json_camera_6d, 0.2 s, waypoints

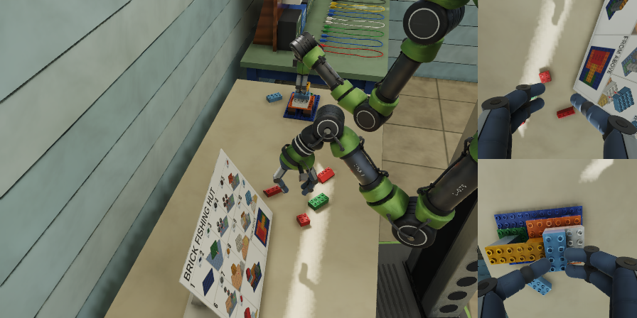R 260 -283 1595, 4 75 66, -30 64 -71, 16, tips 0 -16 129, 12 16 130, -12 17 130. L 158 82 1094, 5 74 67, -100 4 3, 35, tips 0 27 145, 12 -25 147, -12 -25 147. Base. Camera 1724, -4 -74 -67
{"right": {"position": [0.260, -0.283, 1.595], "rotation": [0.954, 0.166, -0.249, -0.296, 0.635, -0.713], "gripper": 0.016, "thumb": [0.000, -0.016, 0.129], "index": [0.012, 0.016, 0.130], "middle": [-0.012, 0.017, 0.130]}, "left": {"position": [0.158, 0.082, 1.094], "rotation": [0.005, 0.671, -0.741, -0.999, 0.041, 0.030], "gripper": 0.035, "thumb": [0.000, 0.027, 0.145], "index": [0.012, -0.025, 0.147], "middle": [-0.012, -0.025, 0.147]}, "base": [0.000, 0.000, 0.000]}

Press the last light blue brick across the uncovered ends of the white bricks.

{"right": {"position": [0.259, -0.297, 1.584], "rotation": [0.954, 0.167, -0.249, -0.297, 0.636, -0.712], "gripper": 0.021, "thumb": [0.000, -0.020, 0.129], "index": [0.012, 0.019, 0.130], "middle": [-0.012, 0.019, 0.130]}, "left": {"position": [0.157, 0.082, 1.095], "rotation": [0.005, 0.671, -0.741, -0.999, 0.041, 0.030], "gripper": 0.035, "thumb": [0.000, 0.027, 0.145], "index": [0.012, -0.026, 0.147], "middle": [-0.012, -0.025, 0.147]}, "base": [0.000, 0.000, 0.000]}
